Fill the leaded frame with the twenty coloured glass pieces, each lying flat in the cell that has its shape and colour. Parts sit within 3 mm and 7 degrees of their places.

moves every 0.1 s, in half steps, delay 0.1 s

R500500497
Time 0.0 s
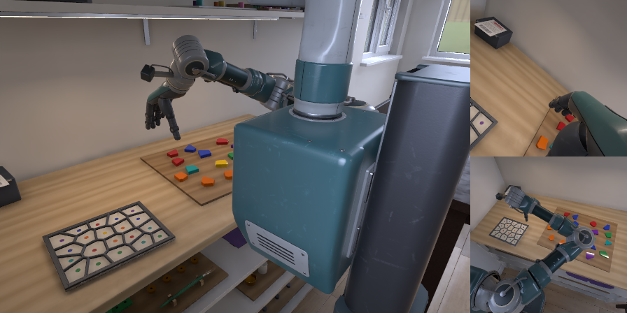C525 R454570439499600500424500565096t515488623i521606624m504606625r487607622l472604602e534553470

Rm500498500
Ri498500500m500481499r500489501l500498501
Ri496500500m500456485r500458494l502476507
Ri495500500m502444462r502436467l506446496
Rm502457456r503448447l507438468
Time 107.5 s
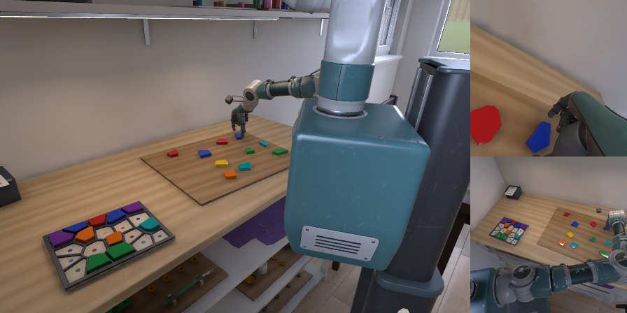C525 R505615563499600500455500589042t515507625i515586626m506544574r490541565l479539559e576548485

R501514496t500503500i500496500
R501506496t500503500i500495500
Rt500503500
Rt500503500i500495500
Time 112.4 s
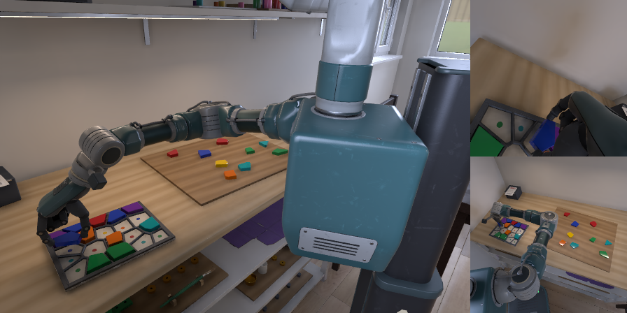C525 R410613382500600500410500456033t515514624i515577625m506545564r490542557l478542551e486569456

hold
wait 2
Rt501508500r500501500
hold
R503500500
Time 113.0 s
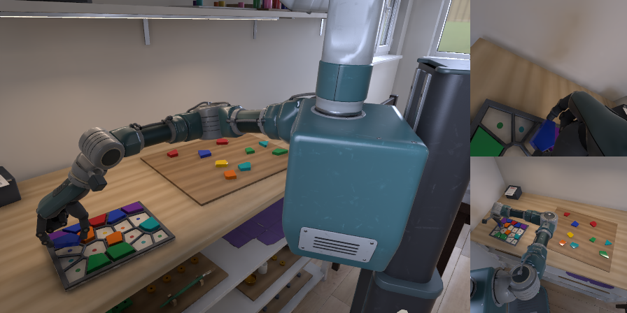C525 R410613382500600500410500456033t515513624i515577625m506545564r490542557l478542551e486569456

hold
hold
hold
R500506497
R499514494500498500500
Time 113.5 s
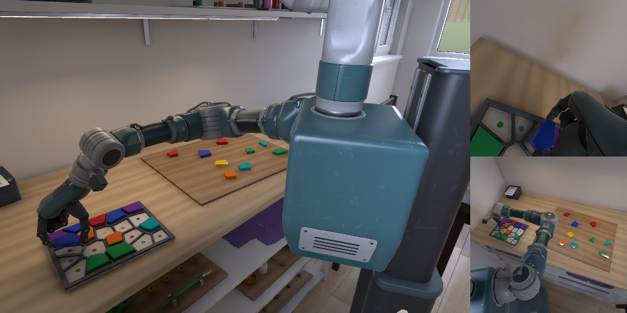C525 R410613382500600500410500456033t515513625i515577625m506545564r490543557l478542551e486569456

R501518496
R500516497t500506499i500494499
R501510498t500502500i500498500
Rt500499500i500501500
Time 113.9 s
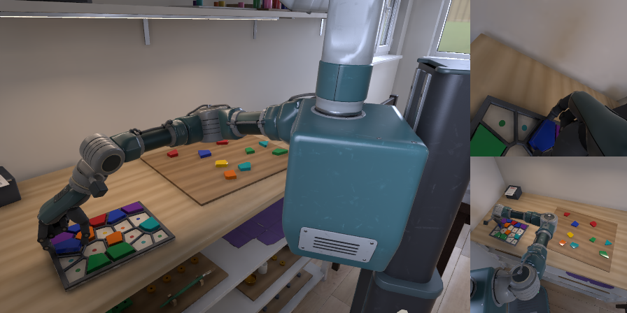C525 R410617382500600500410500456033t515513624i515577625m506545564r490543557l478542551e486571455

Rt500499500i500501500
R501500498t500498500i500502500
Rt500498500i500502500
Rt500497500i500505500m500499503r500499502l500499501
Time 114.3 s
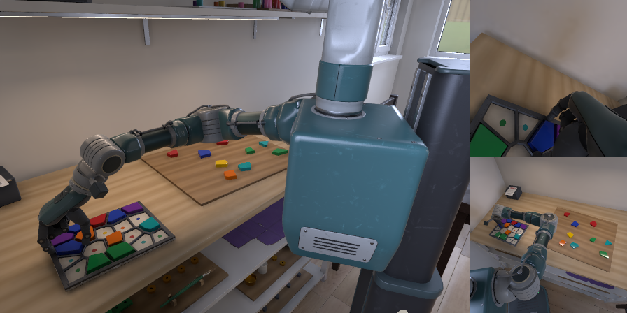C525 R410617382500600500410500456036t515511624i515579625m506545564r490543557l478542551e486571455

Rt500498500m500499506r500498503l501497503
Rt500499500m500500506r500499503l500498505
R501496498m500500506r500499506l500499503
R501476498m500500505l500500502
